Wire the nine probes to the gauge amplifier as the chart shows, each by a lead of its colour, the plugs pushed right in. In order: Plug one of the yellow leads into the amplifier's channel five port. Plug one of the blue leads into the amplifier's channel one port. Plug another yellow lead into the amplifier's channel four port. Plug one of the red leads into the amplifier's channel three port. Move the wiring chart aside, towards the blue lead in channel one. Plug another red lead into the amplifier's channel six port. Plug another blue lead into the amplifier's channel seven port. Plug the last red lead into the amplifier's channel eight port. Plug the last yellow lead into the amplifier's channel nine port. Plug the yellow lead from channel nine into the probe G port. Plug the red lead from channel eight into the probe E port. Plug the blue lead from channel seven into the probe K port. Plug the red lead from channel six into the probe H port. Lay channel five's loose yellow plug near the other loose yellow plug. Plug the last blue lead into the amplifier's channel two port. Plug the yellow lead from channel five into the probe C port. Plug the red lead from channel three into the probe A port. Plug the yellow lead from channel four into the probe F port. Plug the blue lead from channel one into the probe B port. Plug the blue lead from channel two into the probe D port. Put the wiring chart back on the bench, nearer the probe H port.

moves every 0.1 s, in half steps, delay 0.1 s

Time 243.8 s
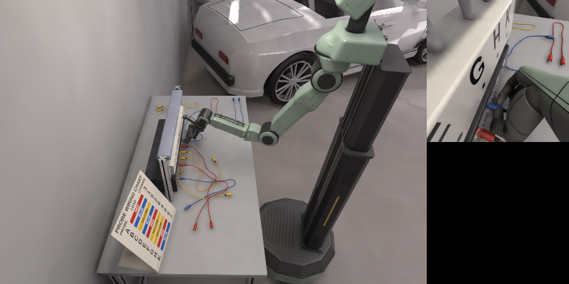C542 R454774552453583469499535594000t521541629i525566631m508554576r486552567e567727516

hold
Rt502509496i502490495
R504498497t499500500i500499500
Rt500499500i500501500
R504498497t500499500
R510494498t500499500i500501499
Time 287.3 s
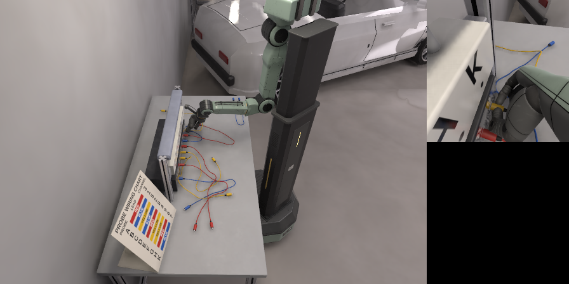C542 R454775576449582473505535594000t522541628i525567631m508554576r486552567e568726583

hold
R500500500
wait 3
Rt503517492
R501500501t502508496i502491495
R504500501t500499500i500499500
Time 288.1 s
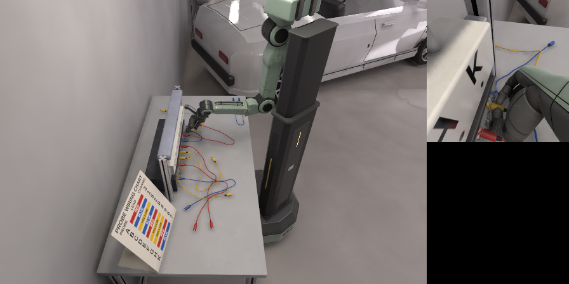C542 R454775576449582473505535594000t522541628i525567631m508554576r486552567e568726583

Ri500501500
hold
R503500500t500499500i500502500
Rt500498500i500502500
Rt500494500i499506500m500500501r500499501
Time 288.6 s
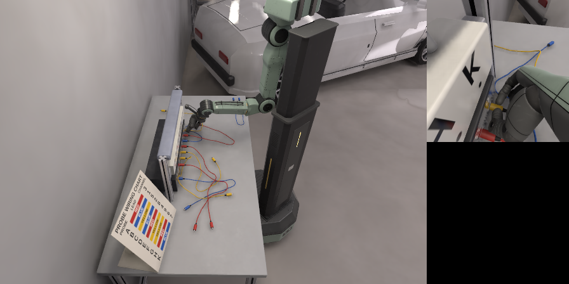C542 R454774576449582473505535594002t522540629i525569631m508554576r486552567e569726583

Rt500494500i499507499m500499506r500498506
Rt500497500i499505499m500498509
Rt500501500m500499509r500499507
Ri499501500m500500507r500499506
Rr500499505
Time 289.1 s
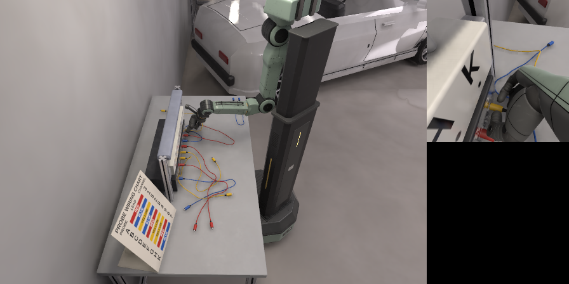C542 R454775576449582473505535594010t522535629i524576630m508552585r486549574e569726583

R503500500r500499503
R506502500m500500502r500500502
Rt500503500i500496500
Rt500504500i500495500
Rt500504500i500495500
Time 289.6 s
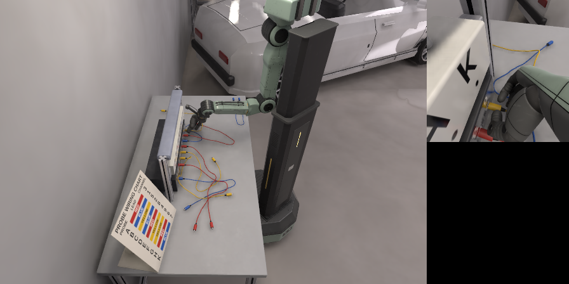C542 R455775576449582473505535594008t522537628i523576631m508552590r486548580e569726583

R500500500i500495500
Rt500497500i500495500
Ri500495500
Ri500498500
Rt501508497i501494496m500500498r500500498
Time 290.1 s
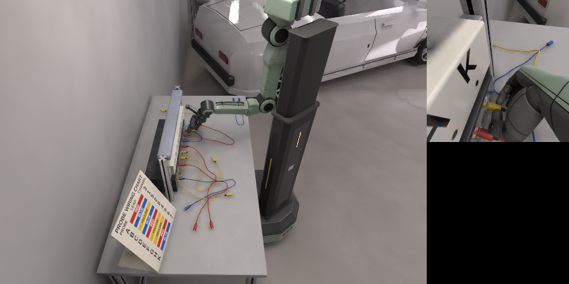C542 R455775576449582473505535594003t522538628i524568631m508552590r486549580e569726583

Rt502515494i503488492m500499496r500500496
Rt502519492i503485490
Rt502515493i503486491m500500496r500500496
Rt501513494i501487492m500500496r500500497
Rt502514493i503486492m500500496r500500497
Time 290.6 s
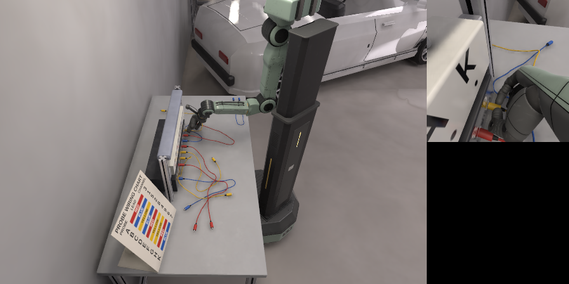C542 R455775576449582473505535594000t522541628i525567630m508551585r487549575e569726583

Rt502512494i503487493m500500496r500501497
Rt502511495i503489494m500500496r500501497
Rt501509496i501490494m500500496r500501497
Rt501510495i498489493r500501497
Rt502512494i500487492m500501498
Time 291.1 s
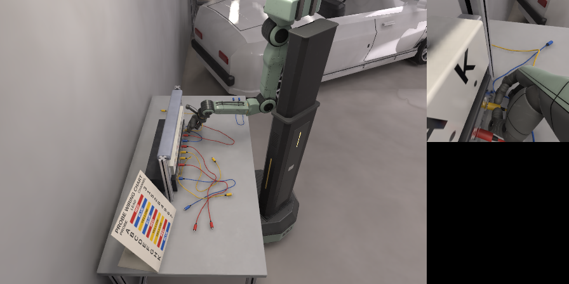C542 R455775576449582473506535594000t522541628i527567631m508552579r486550570e570726583

Rr500501498
Rt502508496i501491494m500502498r500502498
Rt501509496i499489494r500501499
Rt502511494i500488492
hold
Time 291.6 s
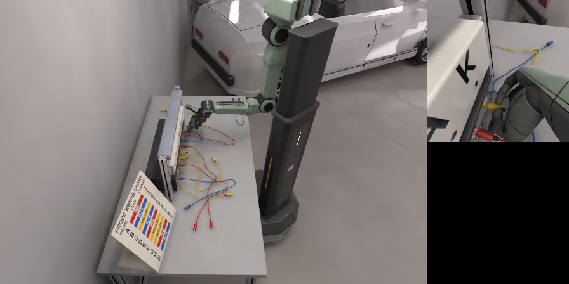C542 R455775576449582473505535594000t522541628i526567631m508554576r486552567e569726583

hold
Rt502514493i500485490
Rt502516492i500484489
Rt503517491i501482488
hold
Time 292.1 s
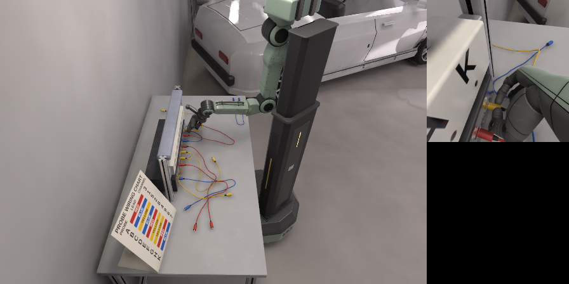C542 R455775576449582473506535594000t522541628i527567631m508554575r486552567e569726583

R501498501
R500496500
R496496499
R492496500t503515492i503484490
R489496500t503517492i504483489
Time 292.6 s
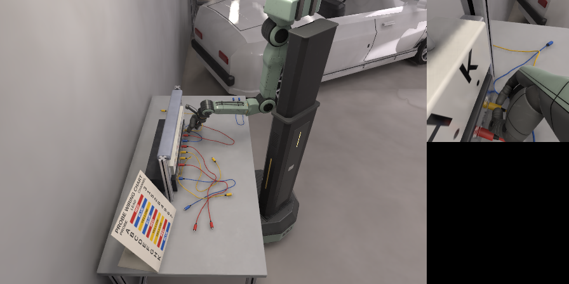C542 R455775576449582473506534594000t522541628i525567631m508554575r486552567e569726583

R486496498t504517491i504482488
R483496498
hold
R487496499
R493498499
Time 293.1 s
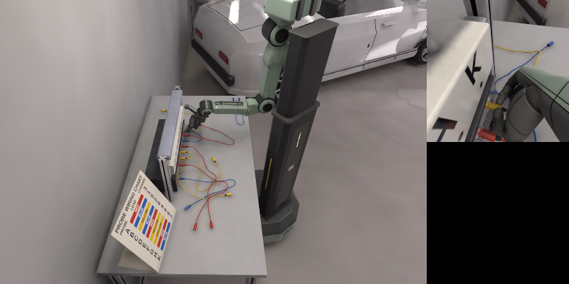C542 R454774576450582473506534594000t521541628i524567631m508554575r486552567e568726583

R500498500
R503498500
hold
hold
R501498499t503512494i503487492
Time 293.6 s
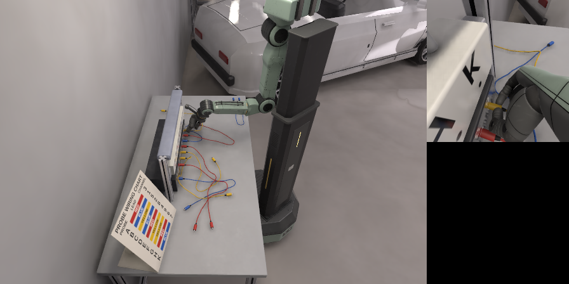C542 R454774576449582473505535594000t522541628i524567631m508554575r486552567e569726583

Rt501504498i501496498
R501498499t499500500i499500500
R501496499t499499500i499501500
R510492498t499498500i499501500
R520484499t499500500i500499499
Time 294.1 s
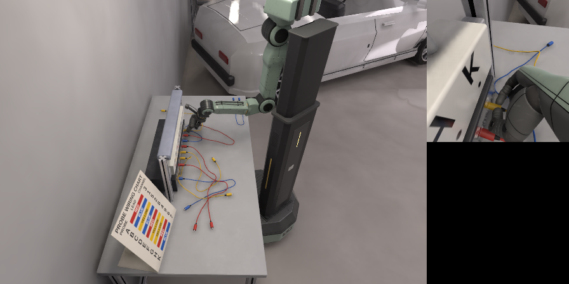C542 R455774576449582473505535594001t522541628i525568632m508554575r486552567e569726583

R533464503t500498500i499501499
R544446511503498500500t500495500i499505499m500500501r500499501
R543430521503496500500t501491500i499510499m500499507r500498506
R539420531503496500500t500494501r500497509
R535416538503496500500t500498501m500500507
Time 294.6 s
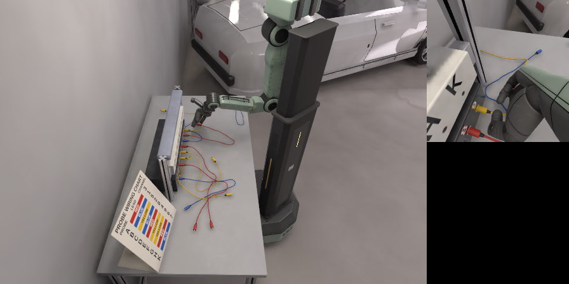C542 R464762578449582473504533594010t522535628i524574631m508553578r487550569e577726585

R535416541504494501500t500501500m500500507r500499506
R533418547504494501500m500500506r500500504
R530422553504492501500
R517438557506492503500m500500502
R501456561507492504500
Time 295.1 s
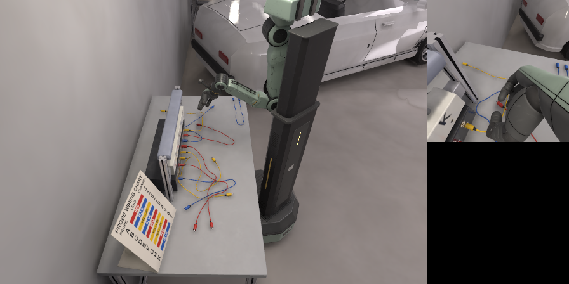C542 R473739591450582472498530595013t522534629i523579630m508553588r487548579e582726585

R478480564510492504500
R461500568511494502500
R446518567510494501500
R433532563510494501500
R428542559508496500500
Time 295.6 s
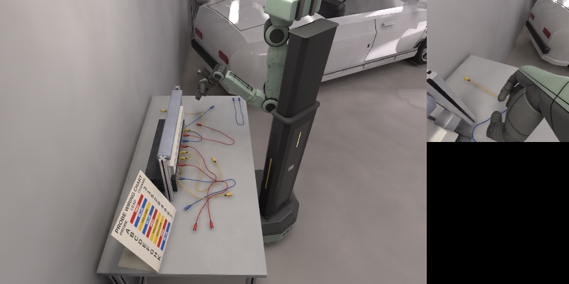C542 R466735608450583475489523597013t522534629i523579630m508553589r487548579e575726583

R427546555507496501500
R427548552507496501500
R427550549507496498500
R428550548507498498500
R427550546506498500500
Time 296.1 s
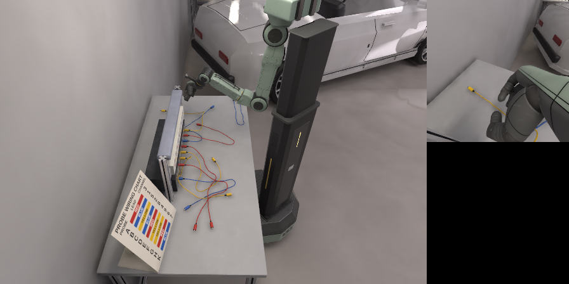C542 R446748624453585477484517597013t522534629i523579630m508553589r487548579e560725586

R425552548506496500500
R425552548506496500500
R427552546507498501500
R429552543507498501500
R436552533504498501500
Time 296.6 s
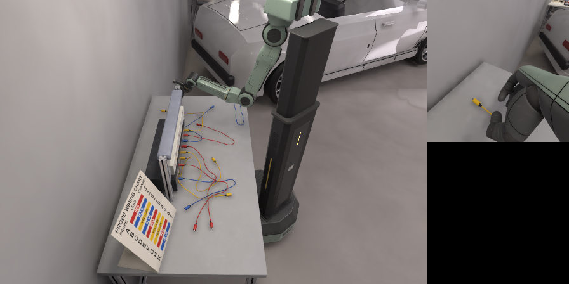C542 R426762637454587479480513597013t522534629i523579630m508553589r487548579e542722593

R446550523503498500500
R465538511
R482526499501500501500
R494514495
hold
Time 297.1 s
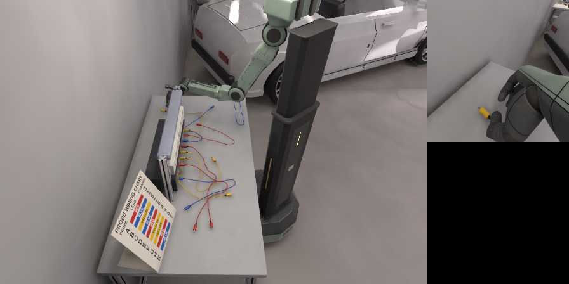C542 R413774643455587480478511597013t522534629i523579630m508553589r487548579e531717597

hold
hold
R491510497
R484520493
R477536489
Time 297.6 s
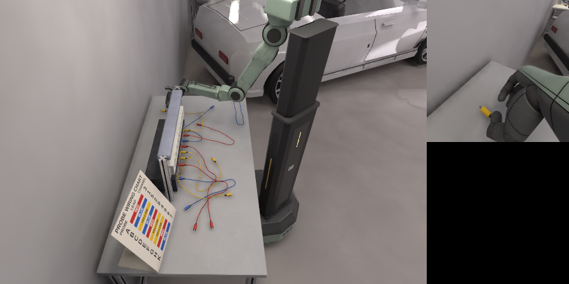C542 R412775643455587480478511597013t522534629i523579630m508553589r487548579e530717597

R473548488
R480542492
R491530497
R499516499
hold
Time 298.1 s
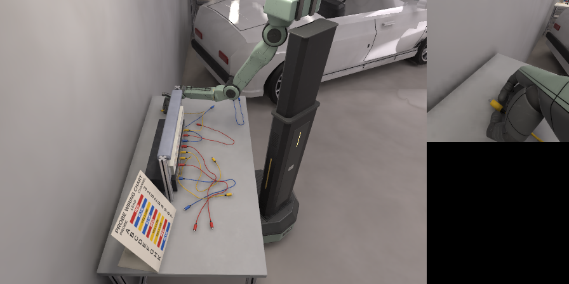C542 R407785640455587480478511597013t522534629i523578630m508553589r487548579e523713598

hold
Ri499501501
Rt500503500i500498501
Rt500505500i500496501
hold
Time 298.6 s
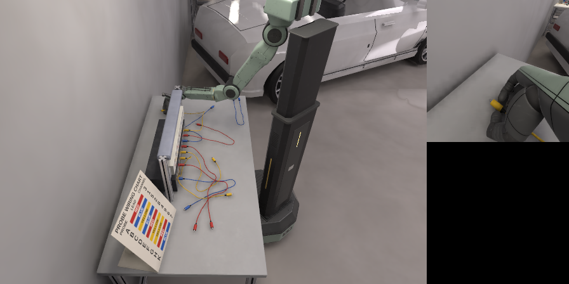C542 R407785640455587481478510597012t522534629i523578630m508553589r487548579e523713598

Ri500496501
Ri500496501
Rt500501500i500496500
Rt500502500i500495500
Rt500499500i500495500
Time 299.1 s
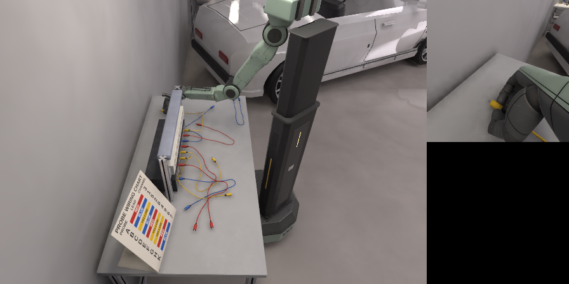C542 R407785640455587481478510597004t522539629i524571630m508553589r487548579e523713598

Rt500502499i500498499
Rt501510495i501493495m500500497r500500498
Rt503517492i503488492m500499496r500500496
Rt503517491i503486491
R500502500t503517492i503484491m500500496r500500497
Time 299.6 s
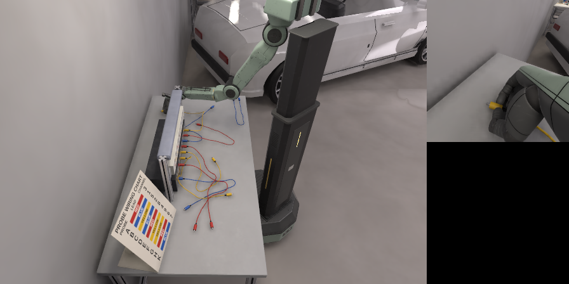C542 R407786640455587480478511597000t522541627i525568629m508552587r486549577e523713598

Rm500500496r500500497
Rt502515493i502485492m500500496r500500497
R500500500t503517492i504484490m500500496r500501497
R500496500m500500496r500501497
R500492500m500500496r500501497
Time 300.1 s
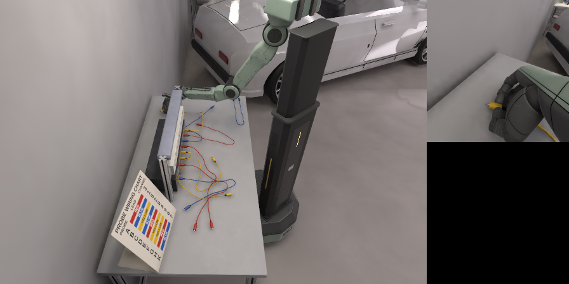C542 R407785640455587480478511597000t522542628i526568630m508552581r486549572e523713598

R501478501t503513494i503487492m500501497r500501497
R504460501t502509496i502491495m500501497r500501497
R506448503t501506497i501493496m500501498r500501498
R507446504t501508497i500492495m500501499r500502499
R507454504t502510496i502490495
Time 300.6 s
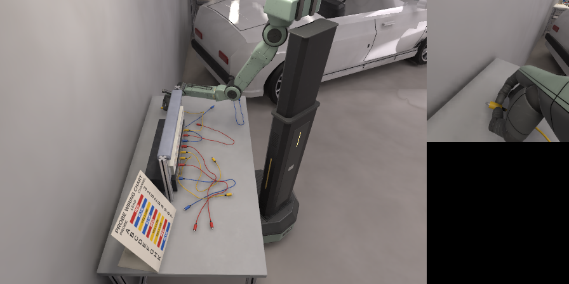C542 R408777641455587480478511597000t522542628i525568630m508553575r486551567e526715597

R506470503t502512495i502488494
R503484503t502513494i502487492
hold
R500498500t502508496i502492495r500500499
Rt502507497i502493496
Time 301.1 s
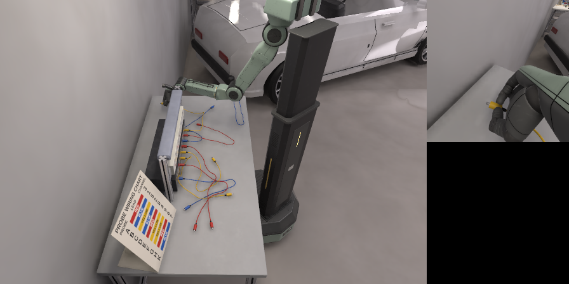C542 R409770641455587480478511597000t522542628i525567630m508554575r486552567e527715597

hold
Ri501493496r500500501
hold
R507498498
R517496497497500500500
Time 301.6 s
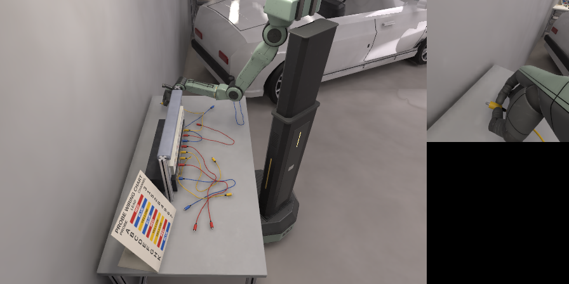C542 R409770641455587480478511597000t522542628i525567630m508554575r486552567e527715597

R536492490494502500500
R560484482490502499500
R577480473487502499500i501492495
R585476465487504499500t502510496i502490494
R588476456486504498500t502512495i502488493r500499500
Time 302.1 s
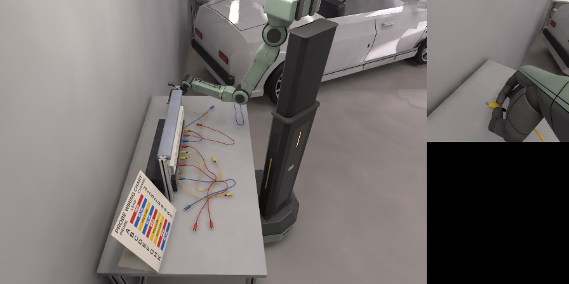C542 R422766637455586475480517596000t522542628i525568630m508554575r486552567e539720594

R587476450484504496500t502514494i503487492
R584476445486504495500t502515493i503485491
R580474438486504495500t503517491i503483489
R573474431484506493500
R565474424484506493500t504519490i502482489
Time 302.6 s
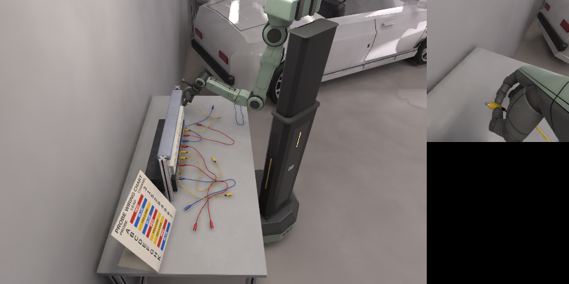C542 R446759623455583467486530594000t522542629i527567630m508554575r486552567e559725587

R557474419484504493500
R551474413486504492500
R542476408486504492500
R534478405484504493500
R525480403483502492500
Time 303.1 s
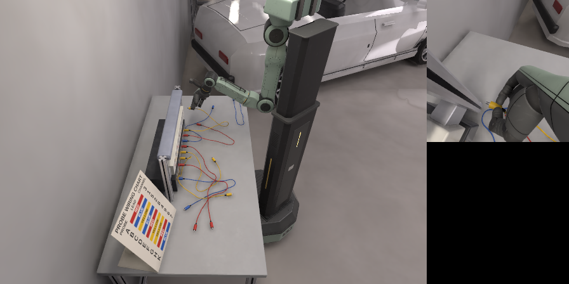C542 R461752599457581459494542590000t522542629i525567631m508554575r486551567e571726583

R515480399481502494500
R507480399481502494500
R502482398481500494500
R497484398481500494500
R491488401484500493500
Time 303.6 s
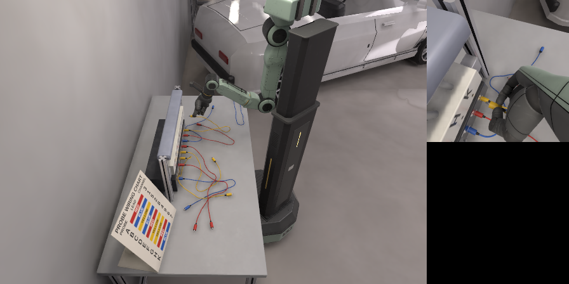C542 R466746572460576449499556583000t522542629i525567631m508554575r486551567e569726583

R486496416486498495500
R481506438489498495500
R478514463
R478516485496500499500
R483512498
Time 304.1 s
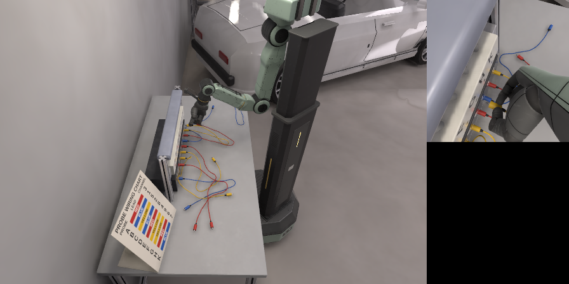C542 R462746552463572442502564577000t522542629i525567631m508554575r486551567e560726580

R492506500t503517491i504483489
Rt502513494i503487492r500501499
Rt502509497i502491495m500501499
hold
Ri499490494m500500501
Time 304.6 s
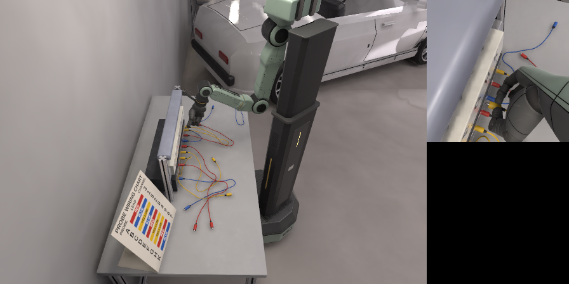C542 R459748551463572441502565576000t523542629i527567631m508554575r486552567e559725580

Rt502509496
hold
hold
R500500500501498501500
R499500501500496503500
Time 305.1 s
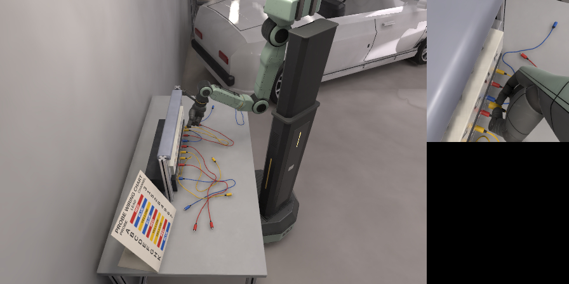C542 R459748551463572441502565576000t523542629i524567631m508554576r486552566e559725580

R497500503499496504500
R496500502500496506500
R496498502500498506500
R497500503502498504500
R496500502
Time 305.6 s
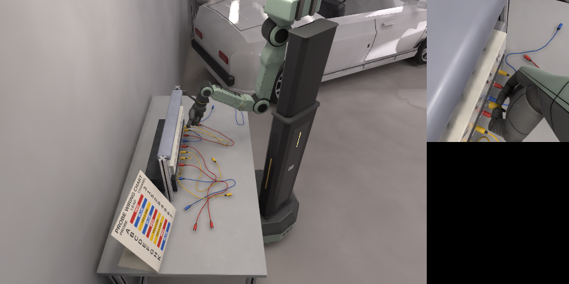C542 R459748552462570440497564576000t523542629i524567631m508554576r486552566e561726581

R494500500
R493500499
R493500499
R492500500
R493500502
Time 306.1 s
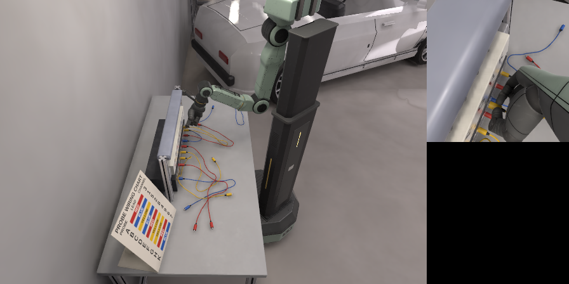C542 R457748552462570440496564577000t523542629i524567631m508554576r486552566e560725581

hold
Rt502511495i503489493r500499501
Rt502513494i503487491
Rt502514493i503485490
Rt502517491i502482488
